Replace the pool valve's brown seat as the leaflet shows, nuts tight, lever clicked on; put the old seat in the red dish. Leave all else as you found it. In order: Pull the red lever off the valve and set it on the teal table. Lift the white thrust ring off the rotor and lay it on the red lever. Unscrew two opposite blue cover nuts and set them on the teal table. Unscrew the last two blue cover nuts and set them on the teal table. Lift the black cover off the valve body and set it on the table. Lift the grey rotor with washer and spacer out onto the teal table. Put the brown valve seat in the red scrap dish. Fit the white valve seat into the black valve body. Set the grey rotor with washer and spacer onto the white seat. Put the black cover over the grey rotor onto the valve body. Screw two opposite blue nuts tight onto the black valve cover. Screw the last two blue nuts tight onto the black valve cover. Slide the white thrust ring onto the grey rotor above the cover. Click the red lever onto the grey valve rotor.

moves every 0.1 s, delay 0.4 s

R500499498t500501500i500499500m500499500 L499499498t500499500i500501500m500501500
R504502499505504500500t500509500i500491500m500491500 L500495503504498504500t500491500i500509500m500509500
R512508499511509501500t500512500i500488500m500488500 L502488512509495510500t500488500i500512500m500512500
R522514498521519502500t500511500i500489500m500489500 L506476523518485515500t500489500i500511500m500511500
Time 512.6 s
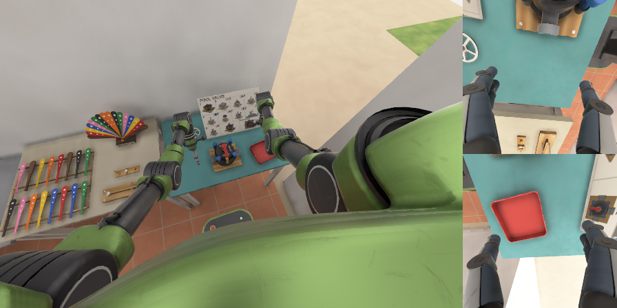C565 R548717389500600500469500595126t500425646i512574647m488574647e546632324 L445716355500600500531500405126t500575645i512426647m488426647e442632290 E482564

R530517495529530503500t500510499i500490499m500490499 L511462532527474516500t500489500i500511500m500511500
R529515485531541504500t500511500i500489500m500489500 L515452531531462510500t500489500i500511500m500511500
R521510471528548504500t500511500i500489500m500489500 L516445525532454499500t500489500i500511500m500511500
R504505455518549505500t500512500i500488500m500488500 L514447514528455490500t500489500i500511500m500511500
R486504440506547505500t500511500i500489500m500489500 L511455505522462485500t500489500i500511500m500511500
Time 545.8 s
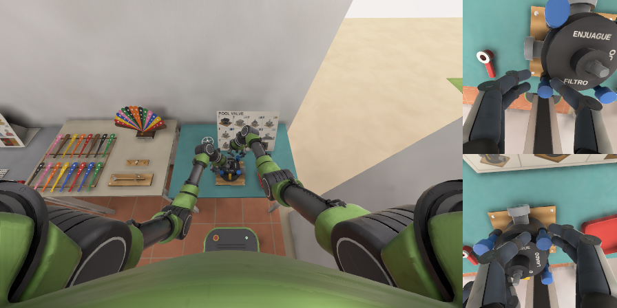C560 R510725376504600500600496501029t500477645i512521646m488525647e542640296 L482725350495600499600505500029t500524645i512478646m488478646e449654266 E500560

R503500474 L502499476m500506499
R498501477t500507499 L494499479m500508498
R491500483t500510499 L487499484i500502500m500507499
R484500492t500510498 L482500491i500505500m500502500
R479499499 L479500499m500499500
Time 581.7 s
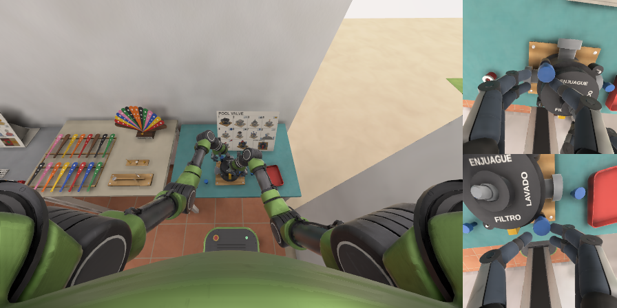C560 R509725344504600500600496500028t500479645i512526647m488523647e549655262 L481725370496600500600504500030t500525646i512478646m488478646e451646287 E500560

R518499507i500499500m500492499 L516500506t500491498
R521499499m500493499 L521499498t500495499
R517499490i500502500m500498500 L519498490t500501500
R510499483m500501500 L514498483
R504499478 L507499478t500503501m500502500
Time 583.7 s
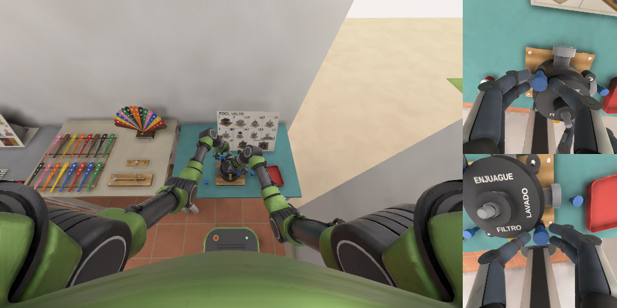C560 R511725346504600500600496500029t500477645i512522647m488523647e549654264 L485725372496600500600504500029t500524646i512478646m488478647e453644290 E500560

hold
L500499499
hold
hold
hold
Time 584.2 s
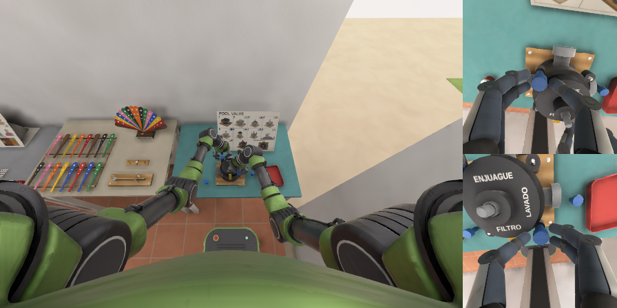C560 R511725347504600500600496500029t500477645i512522647m488523647e549654264 L485725373496600500600504500029t500524646i512477646m488478647e453644291 E500560

R492500499 L492499499
R487499500 L486499500
R488499505 L484499506
R494499512 L488499512
R504499514m500494499 L498500513t500495499
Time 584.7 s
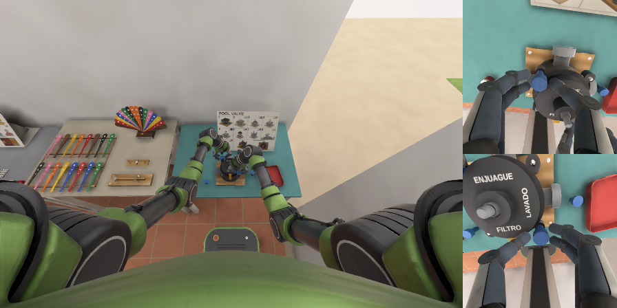C560 R511725347504600500600496500029t500477645i512522647m488523647e549654265 L485725373496600500600504500029t500524646i512477646m488478647e453644291 E500560

R512499513m500492499 L508500511t500493499
R519499506m500491498 L516500505t500493498
R521499499m500493498 L521499499t500497499
R516499490m500499499 L519498490t500501500
R509499482m500502500 L514498482
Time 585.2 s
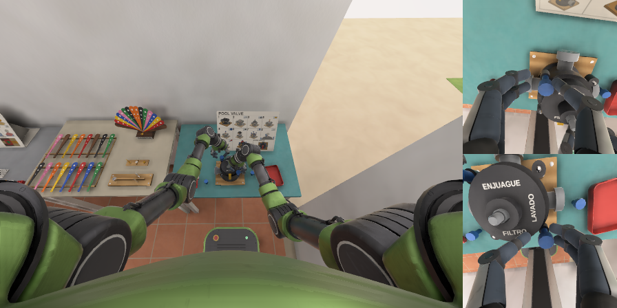C560 R508725350504600500600496500032t500477645i512523647m488528648e547653268 L481725376496600500600504501032t500527646i512477646m488478647e452642295 E500560

R504499478 L506498477
R502500475t500502500m500502501 L501499475m500507498
R497501477 L493499479m500509498
R490501483t500509499 L487499484i500502500m500508498
R484501492t500510499 L481500491i500505499m500503499
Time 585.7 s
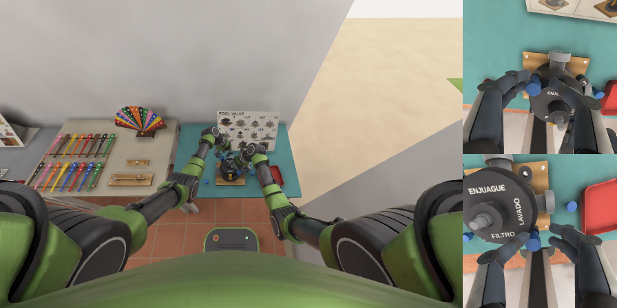C560 R514725349504600500600496500032t500473646i512523647m488521646e549654265 L488725374496600500600504500033t500523645i512477646m488470648e455642294 E500560

R479499500t500507499 L479499499m500500501
R482499509t500501500 L484500508i500501500m500498501
R486499515t500498500 L491500515
R493500520t500497500 L495500521t500498500
R498500522i500493499 L496500524t500495499
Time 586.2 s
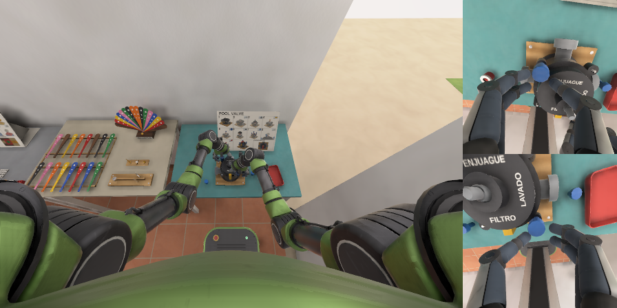C560 R511725343504600500600496500028t500478646i512523647m488523647e550655261 L484725369496600500600504500028t500524645i512477647m488479646e452646287 E500560

R506499519i500491498 L501500520t500492499
R513499514i500495499m500494499 L509501513t500490498
R519499506i500499500m500491498 L517500505t500490498
R521499498 L521499498t500496499
R516499489i500501500m500499500 L519497489t500501500
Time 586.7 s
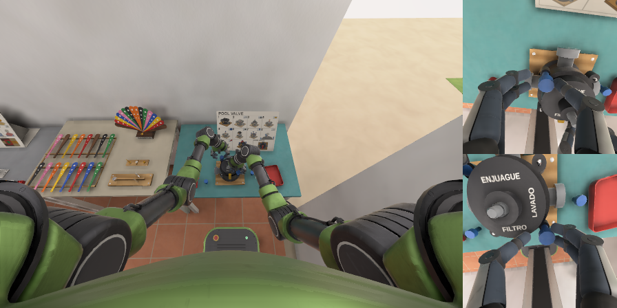C560 R507725349504600499600496500033t500477645i512524647m488529648e547654267 L481725375496600500600504500035t500530646i512478647m488478647e451643293 E500560

R509499482i500501500 L514497483t500503501
R504499478 L506498477t500503501
R502500475 L501499475m500507499
R497501478t500506499 L493499480m500510498
R490501484t500509498 L486500484m500509498
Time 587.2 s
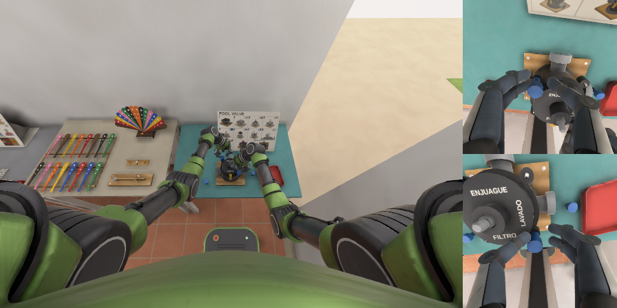C560 R514725350504600500600496500029t500476646i512522646m488521646e549654267 L487725376496600500600504500029t500521645i512478647m488473648e455641295 E500560

R484500492t500510498 L481500491m500502499
R480499500t500507499 L479499499i500503499m500499500
R482499508t500501500 L484500508
R486500515t500498501 L492500515
R493500520t500497501 L495500521
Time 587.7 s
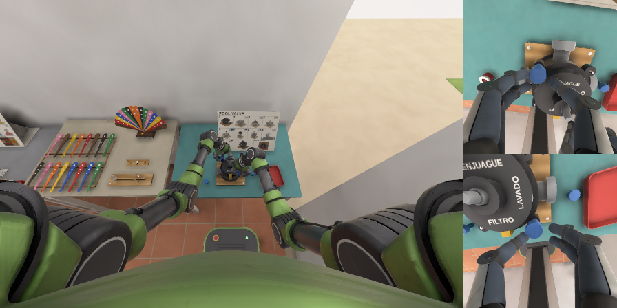C560 R513725343504600500600496500029t500476645i512522646m488522647e551655261 L486725369496600500600504500028t500523646i512476647m488480646e454646287 E500560

R498500522i500493499 L496500524t500495499m500499500
R506499519i500491499 L501500520t500492498
R513499515 L508500513t500491498
R519499507i500499500m500492499 L516500506t500491498
R521499498m500494499 L521499498t500497499
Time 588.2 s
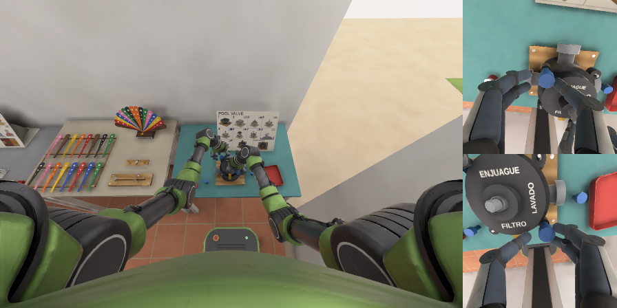C560 R507725347504600499600496500032t500477646i512527647m488526647e547654266 L481724374496600500600504500035t500530647i512478646m488478646e451645291 E500560

R516499489i500502500m500498500 L519498489t500501500
R509499482m500501500 L514498482
R504499478 L507498477t500502501
R502500475t500502499 L501499476m500507499
R497501477t500506498 L493499480m500509498
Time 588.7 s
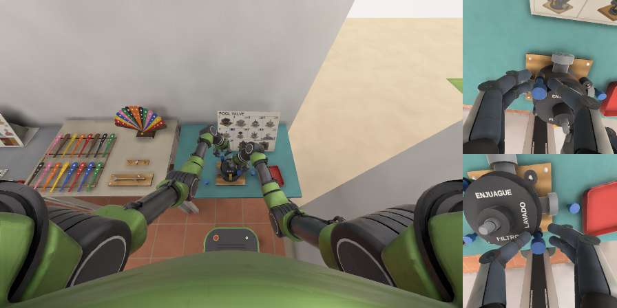C560 R514725350504600500600496500027t500477646i512521647m488521647e549653267 L486725376496600499600504500026t500521645i512478646m488477646e455641295 E500560

R490501483t500509498 L486499484i500502500m500508499
R484500492t500510498 L481500490m500503499
R480499500 L480499499i500503499m500499500
R482500509t500501500 L485500508i500501500
R486500515t500498501 L491500516
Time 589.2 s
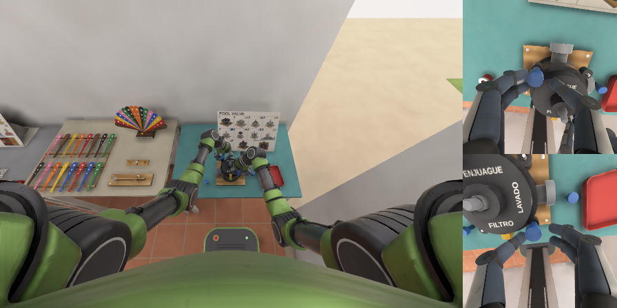C560 R514725343504600500600496500034t500472646i512522647m488523647e551655261 L487725370496600500600504500030t500523646i512474647m488478646e455645288 E500560

R493500520t500497501 L495500521
R498499522i500493499 L495500525
R506499519i500492498 L501500520t500493499
R511499513i500495499m500494499 L508500512t500491498
R510499499i500499500m500492498 L511499498t500491498
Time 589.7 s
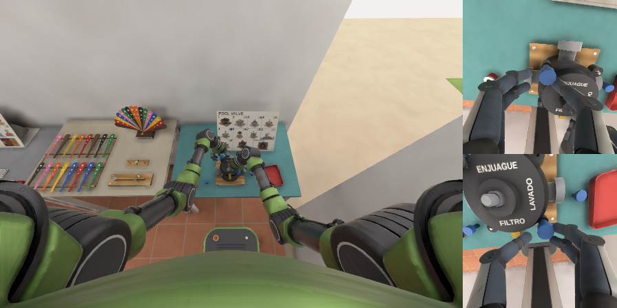C560 R507725346504600500600496500031t500478645i512529648m488523647e548655264 L481725371496600499600504500034t500529646i512478647m488478646e451646289 E500560

R505499486i500501500m500493498 L511499486t500496499
R502499483m500498500 L507498483t500501500
Ri500501500m500499500
Lt500502501
hold
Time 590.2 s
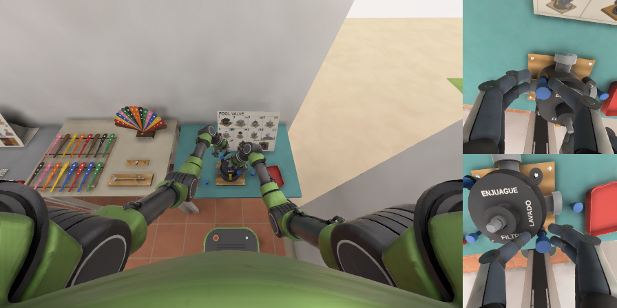C560 R511725349504600500600496500029t500477646i512521646m488523647e548653267 L484725376496600499600504500027t500521645i512478647m488478646e454641294 E500560

Rm500501500
hold
R499499499 L499499499
R493498498 L493499498
R487499499 L486499499
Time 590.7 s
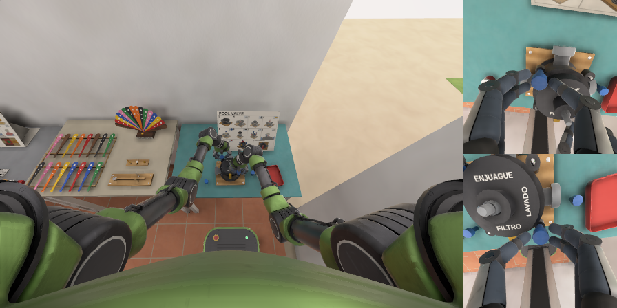C560 R510725347504600500600496500029t500477646i512522646m488522647e549654265 L485725373496600500600504500029t500523646i512478647m488478646e453644292 E500560

R488499505 L485499505
R494499512 L489499512
R504499514m500494499 L498500513t500495499
R513499513m500492499 L508500511t500493498
R519499507m500491498 L516500505t500493498
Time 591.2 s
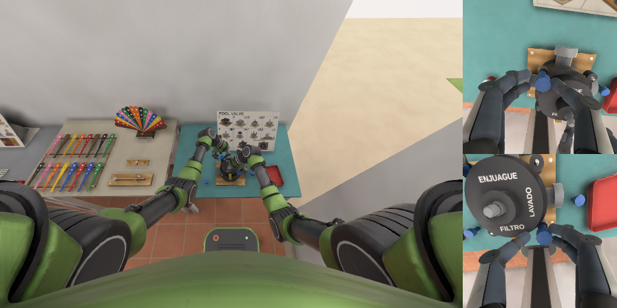C560 R508725347504600500600496500031t500477646i512523646m488526647e548654265 L483725373496600500600504501032t500527647i512478647m488478646e452644291 E500560

R521499499m500493498 L521499498t500497499
R516499490m500499500 L519498490t500501500
R509499482m500502501 L514498483
R504499478 L507499477
R502500475 L501499475m500507499
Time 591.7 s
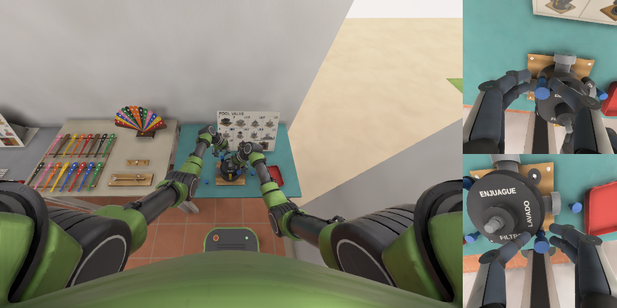C560 R512725351504600500600496500029t500477646i512523646m488521646e548653268 L484725377496600499600504500027t500522645i512478647m488478646e454641295 E500560

R497501477t500506498 L493499479m500510499
R491501485t500509498 L486499484m500509498
R489500499t500510498 L481500491m500503499
R490499512t500507498 L479499499i500504499m500499500
R493500514t500501500 L484500508i500501499
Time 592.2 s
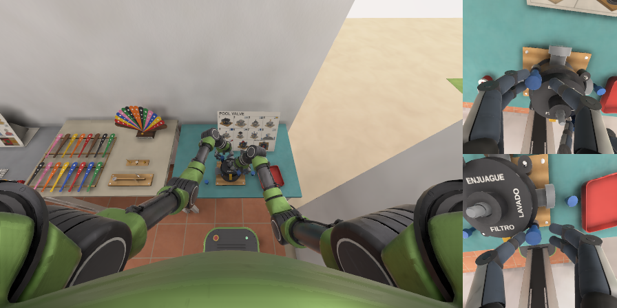C560 R515724345504600500600496500036t500469647i512523646m488522647e551655262 L488724371496600500600504500032t500524645i512474648m488474647e455644290 E500560

R496500510t500499500 L493500514
L504500514t500498500
R499500501500503500500t500498501 L511500511501503501500t500495499
R500501500500520500500 L511502505501520501500t500492499
R500502500500538500500 L508502501500539501500t500493499
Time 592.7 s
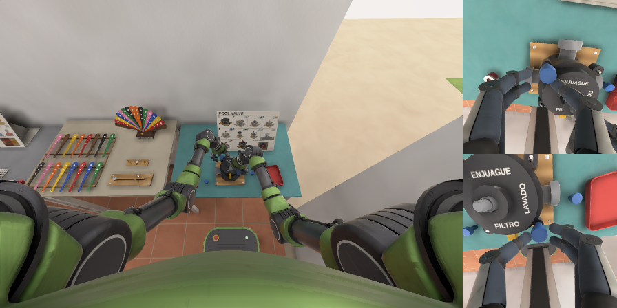C560 R510725347504600500600496500027t500478645i512523646m488522647e549655264 L481725370496600499600504500031t500527646i512478646m488478646e451646287 E500560

R500502499500554500500 L504501499500555500500
R500500499501561500500 L502500498500563500500
R500500499501561500500 L500499497500563499500
R499499500501558501500 L500499497499561499500
R498499501501546501500 L499498497499548500500
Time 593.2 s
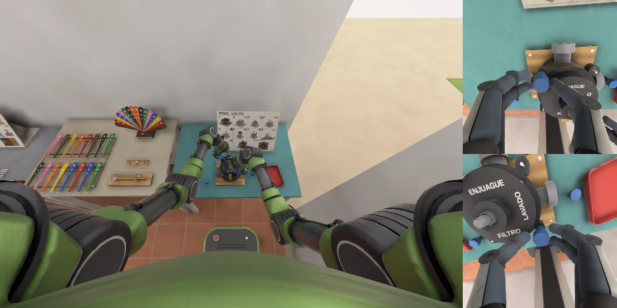C560 R511725347504600498597495478030t500476646i512523646m488522647e549655263 L484725373495600501597505477028t500523645i512478646m488478646e454642294 E500560

R498499500501529501500 L499498497499530500500
hold
L499498497500505500500t500499499
Lt500499499
L499498498t500499500
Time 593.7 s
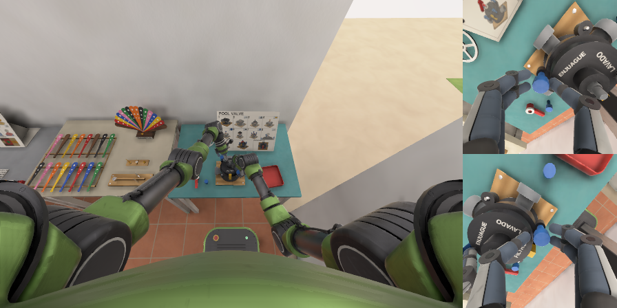C560 R511726347502600496557495418030t500476646i512523646m488522647e550656255 L485726373498600504554504416028t500523645i512478646m488478646e459627312 E500560

hold
hold
Lt500499500
Lt500499500
Lt500501500
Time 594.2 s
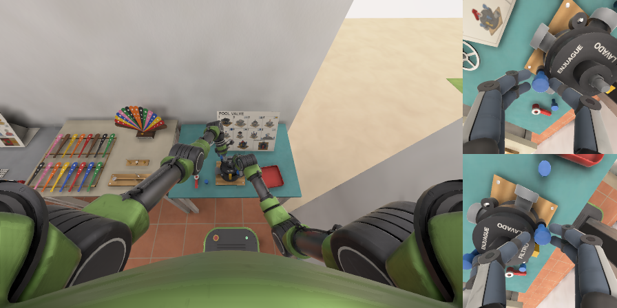C560 R511725347502600496550496414030t500476646i512523646m488523647e550656255 L485726373498600504547504412028t500523645i512478646m488478646e461624314 E500560

hold
R500499498
hold
Lt500499500
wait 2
Rt500506500i500495500m500494500 Li500504501m500504501
hold
Rt500506499 Li500504500m500505500
Rt500506499i500495500m500499499 Li500506500m500506500
Rt500503499i500498500m500496499 Li500506500m500506500
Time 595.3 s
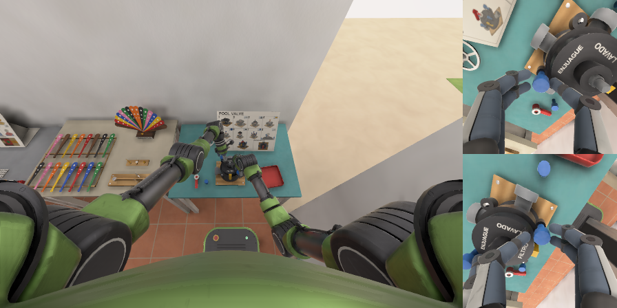C560 R511725347502600496550496414030t500476646i512523646m488523647e550656254 L485726373498600504547504412029t500524646i512478646m488478646e461623315 E500560

Rt500511496i500492497m500490496 Li500505500m500506500
Rt500515493i500488495m500485495 Li500506500m500501499
Li500506500
Rt500514494i500489496 L500498497i500503500
Lt500492497i500505497m500509497
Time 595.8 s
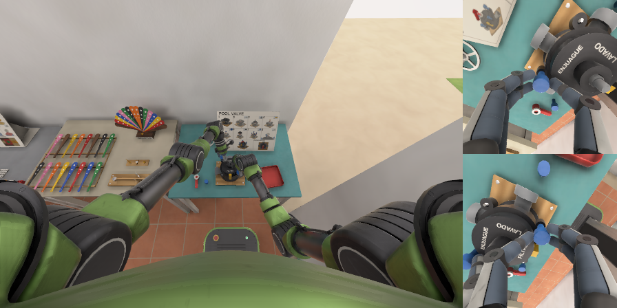C560 R511725347502600496550496414020t500482646i512519647m488519647e550656254 L485726373498600504547504412022t500524646i512485647m488485648e461623315 E500560

Lt500485495i500510495m500514496
Lt500484494i500511494m500514495
R500498499500492500500 L500498498500492500500i500511495
R500498499500475500500 L500498498500474500500i500511495m500514495
R499498498500458500500 L500498498500457500500t500485495i500512495
R499499498500441500500i500489496 L500498498500441500500
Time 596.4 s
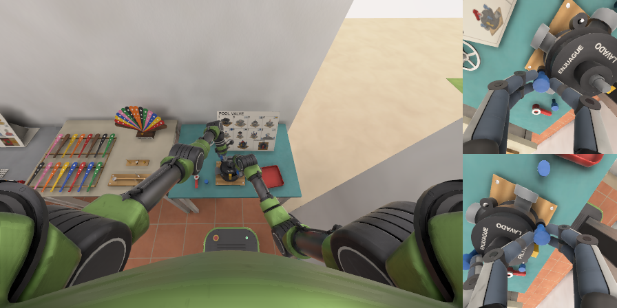C560 R511726347502600496551496414017t500484645i512518646m488518647e550656254 L485726373498600504547504412018t500522645i512488647m488486647e461624314 E500560

R500499498501429500500t500516493i500487495m500485494 L500498499500430500500t500484494m500515494
R500499498501421501500t500519492i500486495m500484494 L501498499501422499500t500483494i500513495
R500498498500417501500t500520491i500485494m500483493 L501498499501418499500
R500498499500416501500m500483494 L501498499501417499500i500513494
R501498499499417501500 L501498500501418499500t500482494m500516494
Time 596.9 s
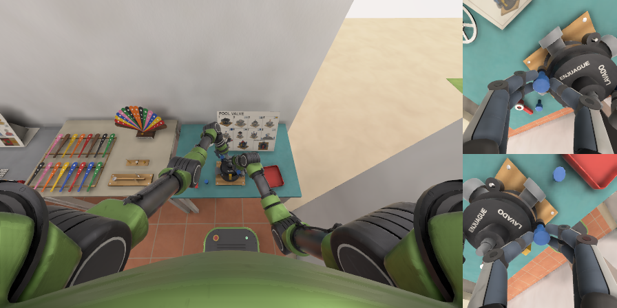C560 R511726347505600497582494443017t500483645i512517646m488518646e550656256 L485726373496600502580505441017t500522645i512489646m488486647e458633306 E500560

R501498499499421501500 L502498501501422499500t500482493m500516493
R501498500499426501500 L502498501502427499500i500514494m500517493
R501498500499434501500 L502497502502435499500t500481493i500515493
R501496500499452500500 L502495502502453499500t500480492m500519492
R501494500 L502494503
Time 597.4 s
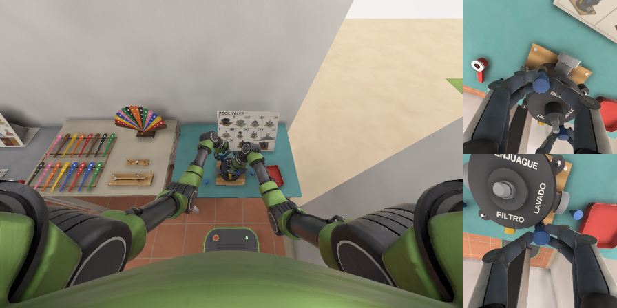C560 R511726347505600503589494545017t500483645i512516646m488517646e548653270 L484726373495600497590506543017t500521645i512489646m488486647e453646287 E500560

L502493502t500481492i500516492
hold
L502494502
hold
L502494502501500500500
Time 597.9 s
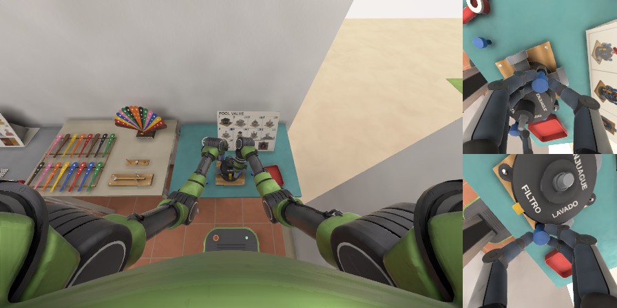C560 R511725346502600504539496592017t500483645i512516646m488517647e543649280 L484725373498600495542505591016t500520644i512488647m488485647e454650278 E500560

R500495501500500500500
hold
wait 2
R500497501501502500500t500516493i500490496m500488495 L502496502501502500500t500486495i500513494m500516494
R500499501501507500500t500506498i500496499m500496499 L502498502501507500500t500495498i500505498m500505498
R500499501501523500500t500499500i500501500m500501500 L502498502501523500500t500501500i500499500m500499500
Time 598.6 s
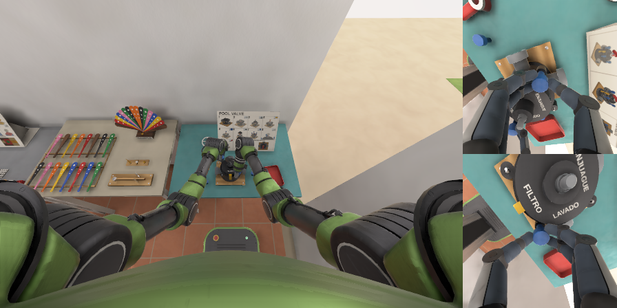C560 R511725346502600503537496593017t500483645i512516646m488517647e543649280 L484725372498600495540505591016t500520644i512488647m488485647e454650277 E500560

R500499501500541500500t500498500i500502500m500502500 L502498502500541500500t500502500i500498500m500498500
R500499501500558500500t500497500i500504500m500503500 L501499501500558500500t500504500i500498499m500498499
R500500501500570500500i500504500m500503500 L501500500500571500500t500505500i500498499m500498499
R500500500500577501500m500503500 L501500499500579499500t500502500m500498499
R499499499500581501500t500500499 L502499498500583498500t500499500m500498500
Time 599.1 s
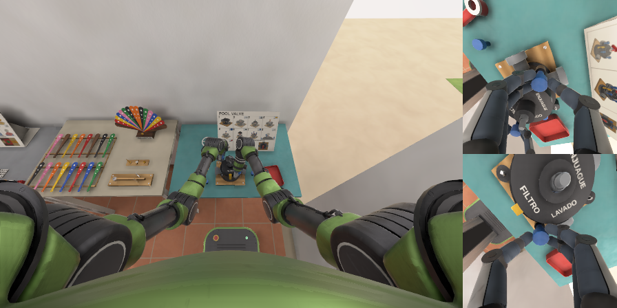C560 R511725346502600504548495588020t500480645i512517646m488518647e543649280 L485725373498600496550504586020t500521644i512484648m488483648e454650278 E500560

R499499498500582501500 L502498498499583498500t500497500i500495500m500495500
R500499498500582501500 L502497498499583498500t500498501m500497500
R500499499501579501500t500499500i500501500m500501499 L501497498499579498500t500500501
R499498500502573501500t500499501m500501500 L501497498499573498500
R499498500502566501500 L500498497499566499500
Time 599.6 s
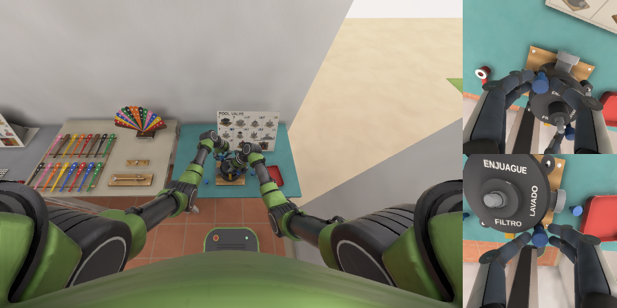C560 R511725347506600500599494513026t500478645i512521646m488521647e548653268 L484726373494600500599506510026t500524645i512482647m488480647e453646288 E500560

R498498500502548501500i500501500 L500498497499549500500t500499500
R498499500502529501500 L500498496499530500500
hold
hold
Lt500499499
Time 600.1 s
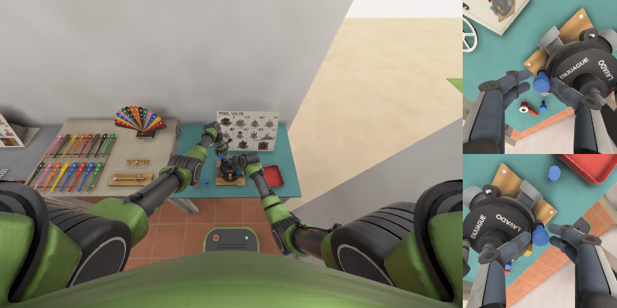C560 R511725347504600496564494424028t500477645i512522646m488523647e550656256 L484726373497600504562505422029t500524646i512478647m488477647e458631307 E500560

hold
hold
R500499499 Lt500499500
Rt500505500i500496501m500494500 Lt500501501i500505500m500506500
hold
Rt500505500i500496500m500494500 Lt500501500i500505500m500506500
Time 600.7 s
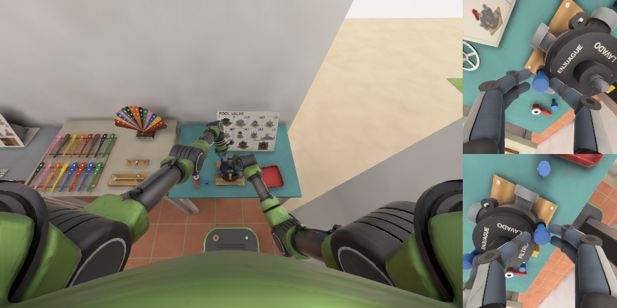C560 R511725347502600497550496414029t500477645i512522646m488523647e551656254 L485726373498600504547504412028t500523645i512478647m488477647e461624314 E500560

Rt500505500i500494500m500499500 Li500505500m500506500
Rt500505500i500499499m500500499 Li500505500m500506500
Rt500506498i500495498m500493498 Li500505500m500503500
Rt500512495i500489496m500486496 Li500505500m500501499
Rt500513493i500486495m500484494 Li500506500m500500499
Rm500485495 Lt500497500i500503499m500505499
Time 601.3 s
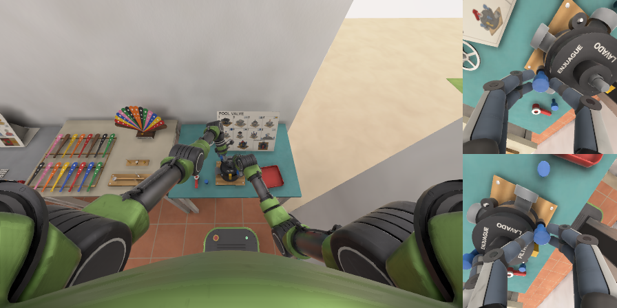C560 R511725347502600497550496414020t500482646i512519647m488520648e550656254 L485725373498600504547504412023t500524645i512484647m488484647e461624314 E500560

Rt500513494 Lt500489496i500508496m500511496
Ri500488496 Lt500482493i500514493m500517494
Rt500514495 Lt500480492i500516492m500518492
R500498499500493500500 L500498498500493500500i500516492m500518492
R500499499500476500500t500516494i500486496m500484495 L500498498500475500500t500486495i500513495m500515494
R500499498500457500500m500485495 L500497498500457500500i500512495
R500499498500440500500 L500497499500440500500t500485495i500513495
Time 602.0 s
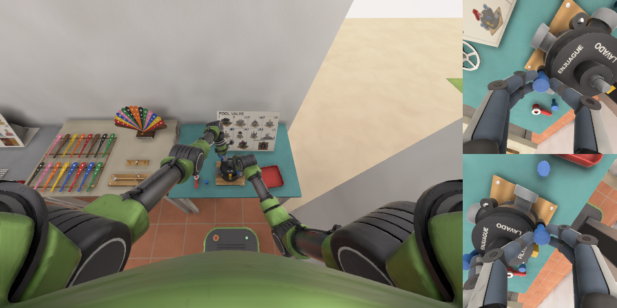C560 R511725347502600496550496414017t500484644i512518646m488518647e550656254 L485726373498600504547504412017t500521644i512488646m488486647e461624314 E500560

R499499498500428501500t500518492i500486494m500484494 L500498499500429500500t500487496i500511496m500513495
R500499498500421501500t500521490i500485493m500483493 L501498499500421499500t500486495i500512495m500515494
R500499499500417501500 L501498499501418499500t500484495
R500499499500416501500i500485494m500483493 L501498500501417499500t500487496i500510496m500513495
R501499499499417501500 L502498500501418499500
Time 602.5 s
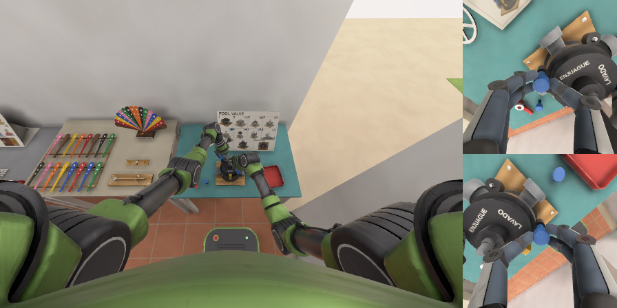C560 R511725347505600497582494443017t500483645i512516647m488517647e551656256 L485726373495600502580505441017t500522644i512489646m488487647e458633306 E500560

R501499499499421501500 L502498501501422499500
R501499499498426501500 L502498501502427499500
R501498499499434501500 L502498501502435499500t500485495i500512495m500515494
R501497499499452500500 L502496501502453499500t500483494i500514494m500517493
R501495499 L502494501t500481492i500515493m500519492
